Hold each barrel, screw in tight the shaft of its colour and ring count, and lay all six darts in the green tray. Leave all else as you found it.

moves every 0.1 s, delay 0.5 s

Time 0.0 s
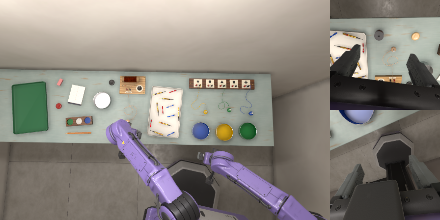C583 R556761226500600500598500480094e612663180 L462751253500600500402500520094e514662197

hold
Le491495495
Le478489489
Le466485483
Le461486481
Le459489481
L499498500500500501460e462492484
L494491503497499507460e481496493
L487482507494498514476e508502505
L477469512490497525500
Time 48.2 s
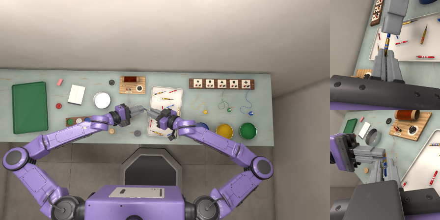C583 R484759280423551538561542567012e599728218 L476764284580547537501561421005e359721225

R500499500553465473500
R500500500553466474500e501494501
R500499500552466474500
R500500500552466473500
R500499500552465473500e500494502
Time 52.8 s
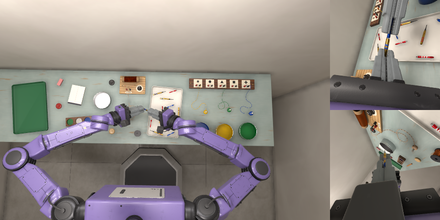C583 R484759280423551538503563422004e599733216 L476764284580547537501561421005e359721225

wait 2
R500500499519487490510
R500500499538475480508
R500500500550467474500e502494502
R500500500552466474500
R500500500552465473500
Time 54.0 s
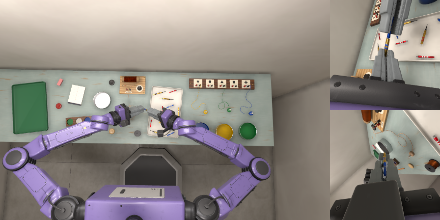C583 R484759280423550538530583453012e599732216 L476764284580547537501561421005e359721225

R500501499552465473500
R501500500552465473500e501493502
R501500500552465473500
R500500500553466473500
R500499500553466473500e501493502
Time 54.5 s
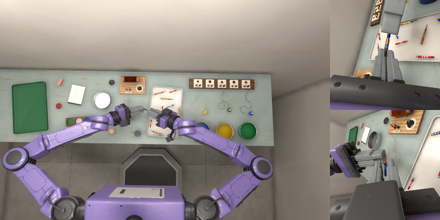C583 R484759280423550538563558551012e599729217 L476764284580547537501561421005e359721225

R500499500553465473500
R500500500552465473500
R500500500552466473500e500494502
R500500500552466473500
R500500499552465473500
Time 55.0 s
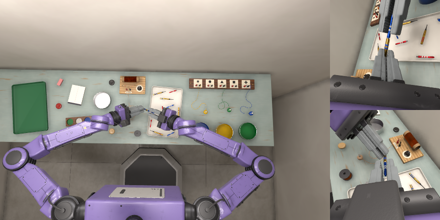C583 R484759280423551538524468591012e600725218 L476764284580547537501561421005e359721225

R500500500553465473500
R500500500553465474500e500493502
R500500500552466473500
R500499500552466473500
R500499500552465473500e499492503
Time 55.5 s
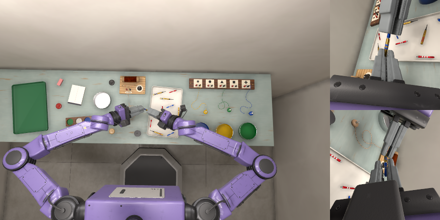C583 R484759280423551538458414529012e600722219 L476764284580547537501561421005e359721225

R500500500549467475500
R500500499533478483500
R500500500516490492500
hold
R500500500
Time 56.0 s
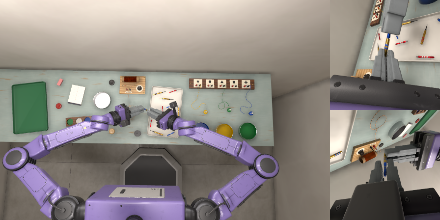C583 R484759280423551539439458433012e600717221 L476764284580547537501561421005e359721225

hold
R500500500489507506488
R500500500471519515500
R500500500456529523500
R500500500449533526500
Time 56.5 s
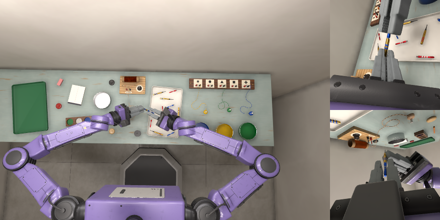C583 R484759280423551539455499411012e600715221 L476764284580547537501561421005e359721225

R500500500448534527500e500511497
R500500500448535527500
R500500500448535526500
R500500500447535527500
R500500500447534527500e500509497
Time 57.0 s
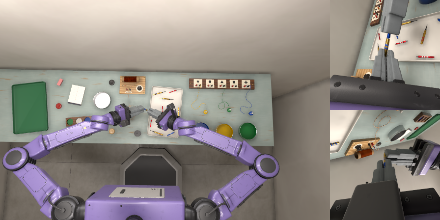C583 R484759280423550538439456434004e600717221 L476764284580547537501561421005e359721225

R500500500447534527500
R500500500448534526500
R500500500448535526500e500509497
R500500500448535526500
R500500499447535527500
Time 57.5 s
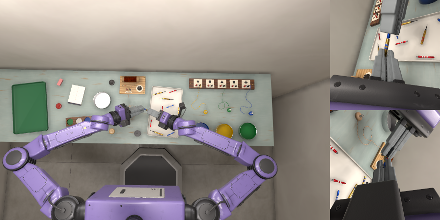C583 R484759280423550538459414530004e600721220 L476764284580547537501561421005e359722225

R500500500447535527500
R500500500447534527500e500508497
R500500500448534527500
R500500499448534527500
R500500499448535527500e499508497
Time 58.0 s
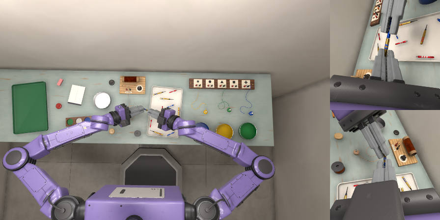C583 R484759280423551539525468592004e600725218 L476764284580547537501561421005e359721225

R500500499447535527500
R500500499447534527500
R500500500448534527500e498507498
R500500500448534527500
R500500499448534527500
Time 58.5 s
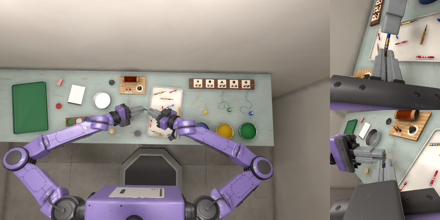C583 R484759280423550538563559550004e599728217 L476764284580547537501561421005e359721225

R500500499447534527500e498507498
R500500499447535527500
R500500500458528521500
R500500500476516512500
hold
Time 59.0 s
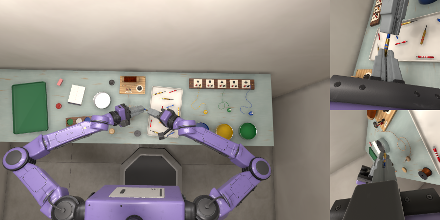C583 R484759280423550538530583452004e599732216 L476764284580547537501561421005e359721225

hold
hold
R500499499520487490510e499500500
R500499499539474480508
R500500499550467474500
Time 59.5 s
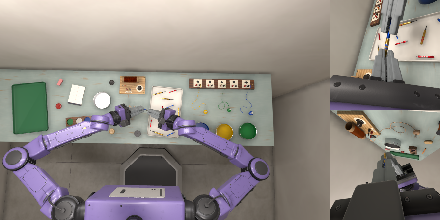C583 R484759280423551538479536409004e598734216 L476764284580547537501561421005e359721225

R500500500552466473500e501493503
R500500500552465473500
R500500500552465473500
R500500500552465473500e501494502
R500500500552465473500
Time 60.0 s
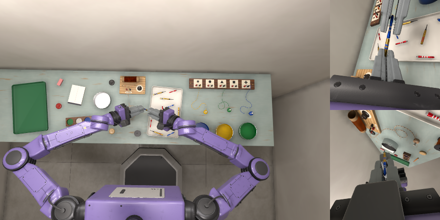C583 R484759280423551538504564423012e598734216 L476764284580547537501561421005e359721225

R500500500552465473500
R500500500552466473500e501494502
R500500500553466473500
R500499500553465473500
R501500500552465473500e501493502
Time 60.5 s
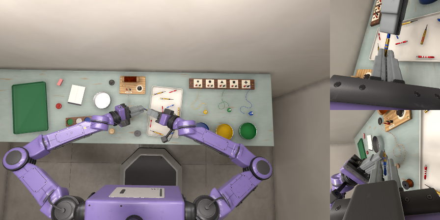C583 R484759280423551538556583502012e599730217 L476764284580547537501561421005e359721225

R501500500552465473500
R500500500552466473500
R500499500552466473500e500494502
R500500500552465473500
R500500500552465473500
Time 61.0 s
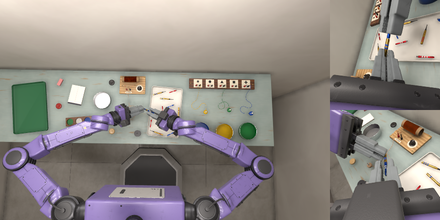C583 R484759280423551539547505588012e600727218 L476764284580547537501561421005e359721225

R500500500553465473500
R500499500553465474500e501494501
R500499500552465473500
R500500500552466473500
R500500500553466473500
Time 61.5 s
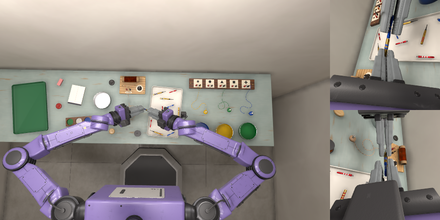C583 R484759280423551538482425564012e600723219 L476764284580547537501561421005e359721225

R500500499553465474500e500491502
R500500500552465473500
R500500500549468475500
R500500500533478483500
R500500499515490492500
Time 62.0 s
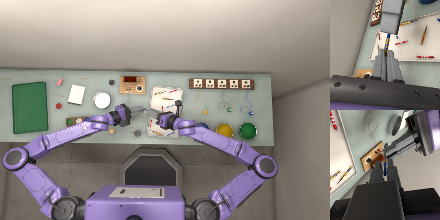C583 R484759280423551539437429468012e600719220 L476764284580547537501561421005e359721225

hold
hold
hold
R500500500481512510488e500508498
R500500500462525520500
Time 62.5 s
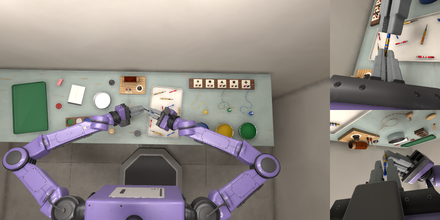C583 R484759280423550538454497411012e600715221 L476764284580547537501561421005e359721225

R500500500449533526500
R500500500448535527500
R500500500448535527500e500510497
R500500500448535527500
R500500500447534527500
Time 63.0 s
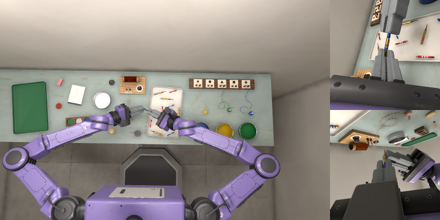C583 R484759280423550538448483417004e600715221 L476764284580547537501561421005e359721225

R500500500447534527500e500510497
R500500500447534526500
R500500500448535526500
R500500500448535526500
R500500500448535527500e499509497
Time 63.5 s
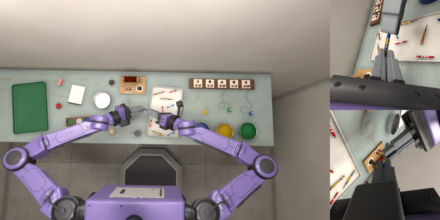C583 R484759280423550539445416499004e600720220 L476764284580547537501561421005e359721225

R500500500448534527500
R500500500448534527500
R500500500447534527500e499508498
R500500499447535527500
R500501499447535527500
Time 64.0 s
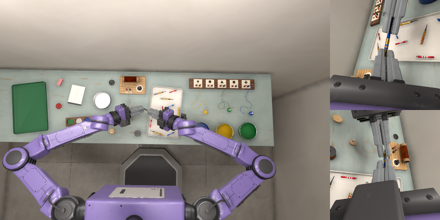C583 R484759280423551539504444583004e600724219 L476764284580547537501561421005e359721225

R500500499448535527500
R500500500448534527500e499508497
R500500500448534527500
R500500500447534527500
R500500499447534527500e499508497
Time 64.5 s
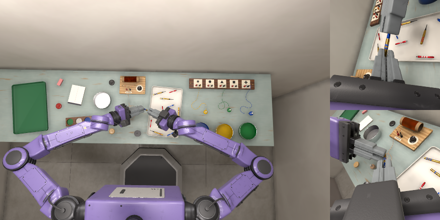C583 R484759280423551538559535573004e599728218 L476764284580547537501561421005e359721225

R500500499448534527500
R500500499448535527500
R500500500448535527500
R500500500450532525500e498507498
R500500500466522517500
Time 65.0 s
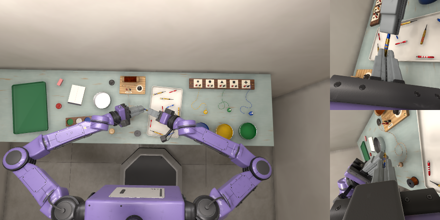C583 R484759280423551538551585491004e599730217 L476764284580547537501561421005e359721225

hold
hold
hold
R500500499517488491510
R500500499535477482508
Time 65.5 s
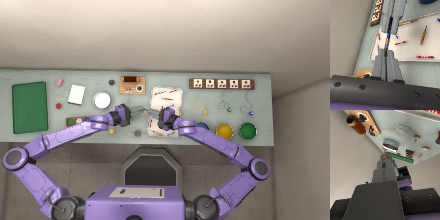C583 R484759280423550538490549414004e598734216 L476764284580547537501561421005e359721225

R500499500546470477500e502495501
R500499500548469476500
R500500500547468476500
R500500500548468475500
R500500500548468475500e501495502
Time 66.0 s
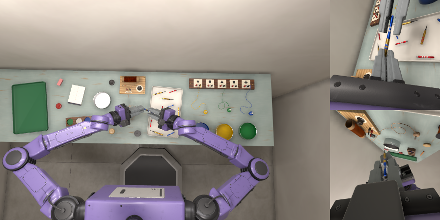C583 R484759280423551538489549413013e598734215 L476764284580547537501561421005e359721225

R500500500548469475500
R500500500547469476500
R500500500547469476500e501494502
R500500500547468475500
R500500500548468475500
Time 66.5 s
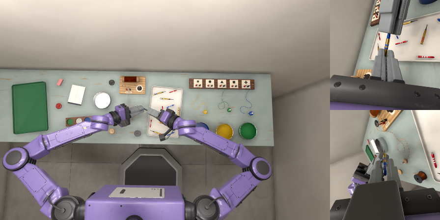C583 R484759280423550538547586482012e599731216 L476764284580547537501561421005e359721225

R500499500548468475500e501496501
R500500499548469476500
R500500499548469476500
R500500500548469475500
R500500500547469475500
